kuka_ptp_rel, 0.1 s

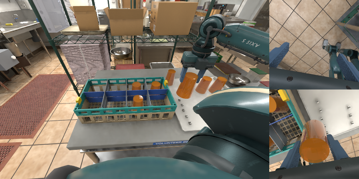R joints 76 104 -60 120 -79 103 58, 279 -461 240, -1 -1 -100, -63 -77 1, 58. L joints 109 83 -91 106 -82 107 -155, 374 433 257, 0 0 -100, 0 -100 0, 110. Torso joints 433. Base. Head -33 42. Camera 99 -46 518, 62 -41 -67, -55 -84 0

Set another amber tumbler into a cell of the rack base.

R: PTP_REL {A1 -0.36, A2 -4.72, A3 1.16, A4 0.13, A5 -0.55, A6 1.19, A7 4.58}
R: GRIP(52.0)
